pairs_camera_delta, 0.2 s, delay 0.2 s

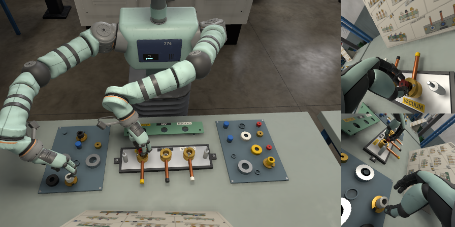R -335 182 740, -2 66 75, 97 20 -14, 40, tips 13 13 105, 20 66 105, 5 66 105. L -103 127 815, -2 65 76, -79 -48 39, 12, tips 13 -25 104, 20 -51 105, 5 -49 105. Base. Camera 771, 2 -66 -75

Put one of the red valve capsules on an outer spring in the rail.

R: position x=+0 y=+0 z=+0 grip=+1 thumb thumb_x=+0 thumb_y=-1 thumb_z=+0 index index_x=+0 index_y=+0 index_z=+0 middle middle_x=+0 middle_y=+0 middle_z=+0 | L: position x=+1 y=+3 z=+3 grip=-12 thumb thumb_x=+0 thumb_y=-10 thumb_z=-3 index index_x=-2 index_y=+4 index_z=-1 middle middle_x=+0 middle_y=+6 middle_z=-2 | base forward=+0 left=+0 turn_left=+0.0
